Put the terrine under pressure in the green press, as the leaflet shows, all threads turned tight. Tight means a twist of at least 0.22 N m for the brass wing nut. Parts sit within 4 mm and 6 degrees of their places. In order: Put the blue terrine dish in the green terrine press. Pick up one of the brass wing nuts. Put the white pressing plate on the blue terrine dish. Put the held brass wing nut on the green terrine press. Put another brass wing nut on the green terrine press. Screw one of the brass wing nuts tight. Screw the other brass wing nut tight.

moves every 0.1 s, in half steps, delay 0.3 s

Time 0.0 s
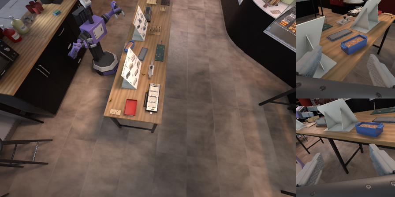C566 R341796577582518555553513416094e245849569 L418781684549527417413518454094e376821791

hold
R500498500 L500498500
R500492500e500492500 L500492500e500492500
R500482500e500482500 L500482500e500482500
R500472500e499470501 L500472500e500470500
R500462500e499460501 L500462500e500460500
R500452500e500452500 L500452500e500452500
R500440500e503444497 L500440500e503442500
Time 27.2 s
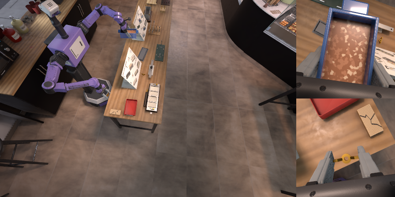C566 R407804391543588481460500408049e307735373 L462747557549587500500500400085e377718615

L490488498
R494498497
hold
hold
R497498500
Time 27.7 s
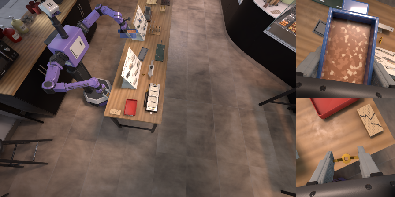C566 R407804391543588481460500408049e307735373 L462747557549587500500500400085e377718615

hold
B500500499
B501500495
B503500490
B506500483
B508500477
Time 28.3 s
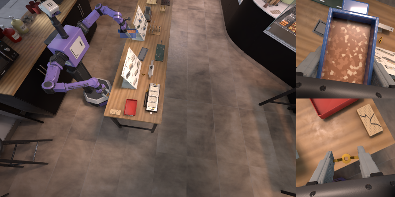C566 R407804391543588481460500408049e306735373 L461747557549587500500500400085e377718615

R499500496 L497494494 B509500471
R496500496 L497492494 B511500465
B513500460
L494490497 B515499454
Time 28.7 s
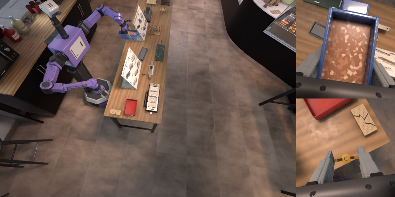C566 R403804385542588478455500411049e301735372 L466747548549587497495500400085e386718609

B516499449
R497500497 B518499444
B520499441
L494492497 B521499435
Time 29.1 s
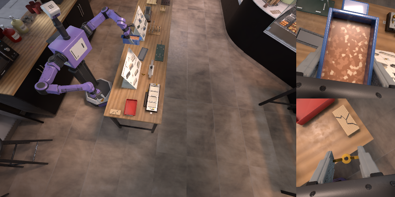C566 R394804373540588474446500416049e292735371 L473747529549587492485500401085e398718600

B522499431
B523498427
B525498423
B526498420
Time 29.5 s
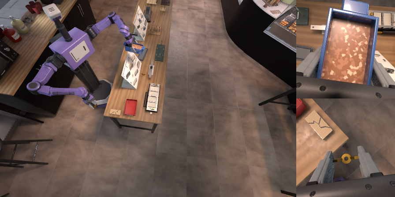C566 R378804356535588468433500426049e276735371 L482747497547587484469500405085e419718579

R494500500 B527498419
L494490500 B528498415
B528498413
B529497411
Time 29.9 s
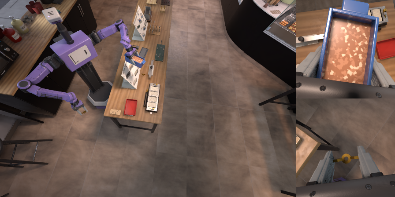C566 R348804337526588460417500444049e251735377 L483747448542587474447500415085e445718538

B529497410
B530497409
B529497410
L496490504500502500500 B530497410
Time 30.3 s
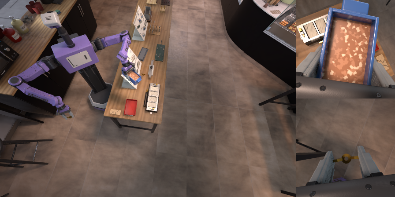C566 R314804325516588455406500467049e230735388 L473747399534587464428500431085e459718495

B529497410
L494490506 B529497411
B529497411
B529497413
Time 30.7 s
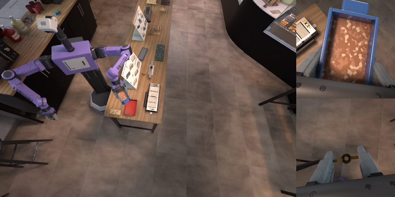C566 R282804322505588453401500489049e216735400 L453747358525587457414500449085e461718460

R497498503 B528497415
B527497418
B526497421
B525498423
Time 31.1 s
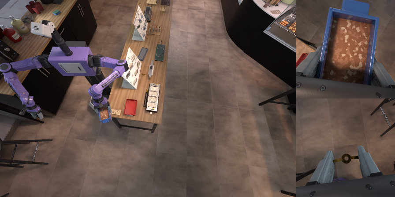C566 R246804327493588453401500514049e202735420 L420747318513587453404500474085e454718415

B524498426
B523498430
R500498503 B522498433
B520498437
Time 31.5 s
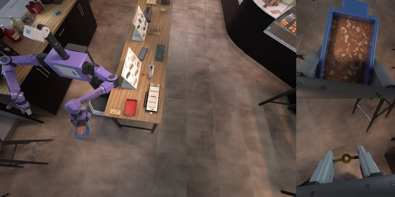C566 R212804341481588456408500539049e193735445 L379747288500587451400500499085e434718370

L501490507 B518498441
B517498447
L504490507 B516498452
B514498457
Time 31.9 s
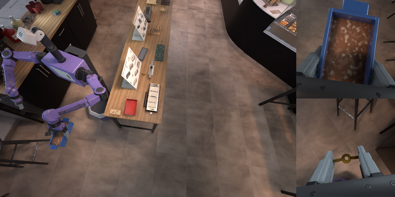C566 R192804355474588460416500554049e191735458 L348747275492587452401500516085e419718349

R501498501 B512498462
R501498501 L503492506500498500500 B510499468
L504490507 B508499474
B506499479
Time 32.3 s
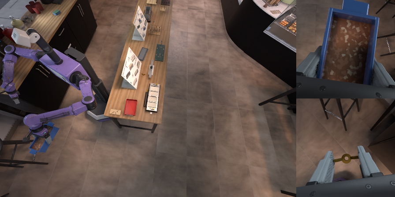C566 R178804369469588464424500565049e191735471 L320747268485587453405500530085e401718331

R503498503 B504499484
R503498500 L506492506 B502499490
B502499496
B505499502
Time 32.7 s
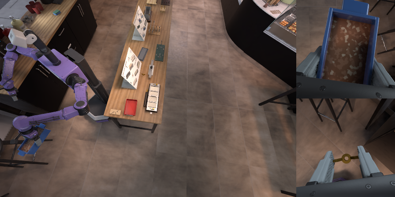C566 R171804377466588467430500571049e192735477 L305747266482587454407500536085e391718323

B510499510
B516499520
L500494500 B523500531
B529500541
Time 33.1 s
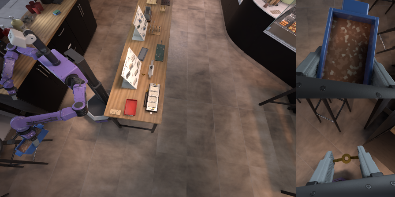C566 R170804378465588467431500572049e192735478 L303747265481587454407500538085e389718321

R500500497 B535501551
L504494501 B541502559
B547503566
R501498499 B552504570
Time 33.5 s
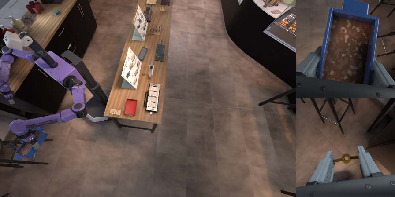C566 R167804364467588465427500568049e185735465 L306746258484587453406500533085e389718318

R501500499 B556505575
L501494501 B561506579
R503498500 B565506581
B569507583
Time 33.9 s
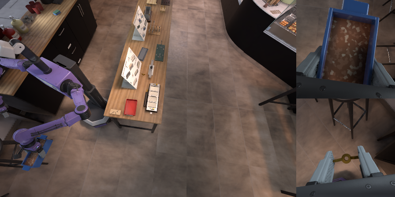C566 R170804327473588461418500557049e171735428 L323746243491587452402500518085e396718314

L503494503 B572507585
B574508587
B576508587
R503498503 B578508589
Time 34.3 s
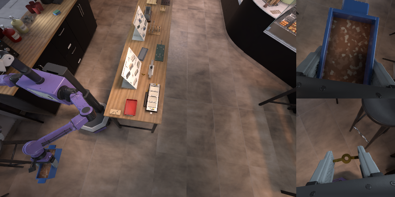C566 R183804275482588456407500538049e162735374 L350746226501587451400500497085e407718312

B579508587
B579508588
B579508587
B578508585
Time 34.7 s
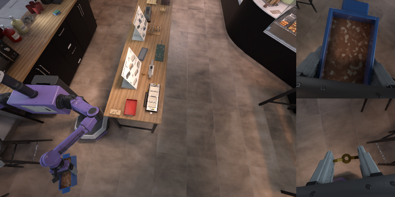C566 R212804218494588453401500513049e167735310 L386747213514587453404500472085e419718311

B577508584
B575507582
B573507579
B570507577
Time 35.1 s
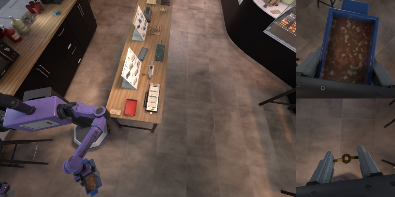C566 R255805170506588453401500487049e188735247 L425747209525587458415500448085e431718312

B567506574
B563505567
R496496504 B560505562
L493490504 B555504558
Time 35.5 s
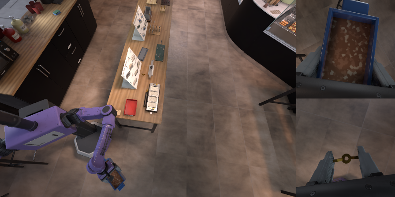C566 R312805133518588456408500461049e231735184 L465747216536587466432500427085e445718318

B550503551
B545503544
B540502540
R494496503 B534502533
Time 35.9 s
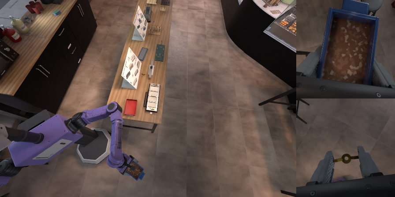C566 R357805116526588461417500444049e267735152 L492747228541587474447500415085e452718323

L493490501 B527501524
R493496501 B521501518
R490496501 L490488498 B515501511
B509501507
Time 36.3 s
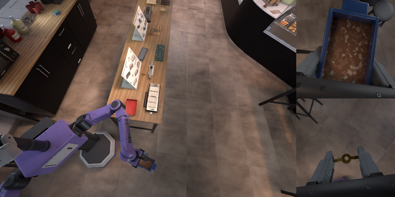C566 R386804111530588464424500435049e287735138 L507747237544587479457500410085e455718327

B504501502
B503501502
L491490503 B505501505
B509501507
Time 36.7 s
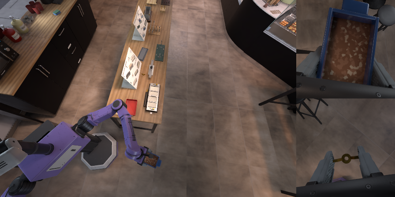C566 R398804109532588465427500432049e298735132 L513747240545587481461500408085e458718327

B513501508
B517501508
B520501508
B524501509
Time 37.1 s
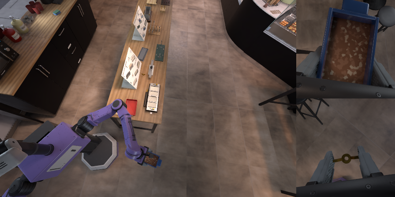C566 R401804108533588465428500431049e301735130 L514746241546587481462500407085e459718327

B528500509
B531500510
B534500511
B538500515
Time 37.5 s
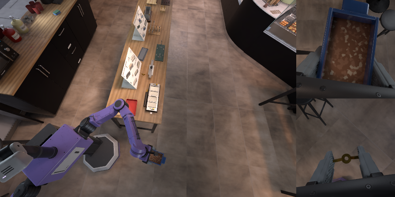C566 R415804106534588467431500427049e314735124 L522747244546587483467500406085e462718328

B541500516
B544500520
L496492501 B547500523
B551500525
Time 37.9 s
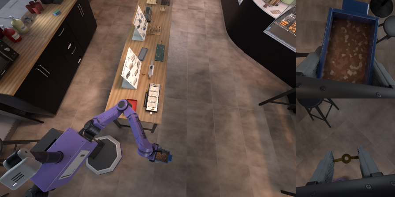C566 R437804102536588469436500423049e339735111 L535747246547587486473500404085e472718326

R500500500 B553500528
B556500531
B559500535
B562501537
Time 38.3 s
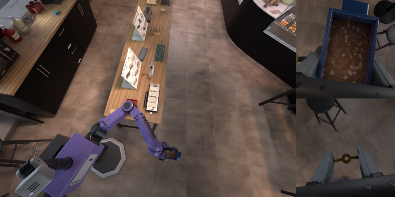C566 R461804099538588472441500419049e360735103 L550746250548587489479500402085e479718325

B563501541
L497494503 B566501542
R499498501 B568502543
B570502545
